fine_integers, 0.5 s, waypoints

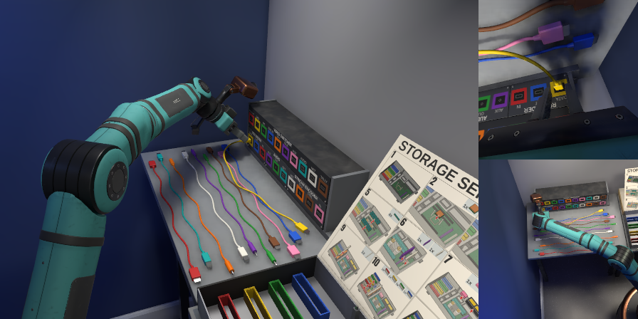R 1060 -96 69, 43 -57 -71, 80 60 0, 27. Camera -97 -401 641, 85 23 -48, 27 -96 2
106024,-9626,6926,10703,21466,-4436,2671

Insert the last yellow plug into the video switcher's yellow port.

100821,-10446,9802,12298,20731,-4870,2671
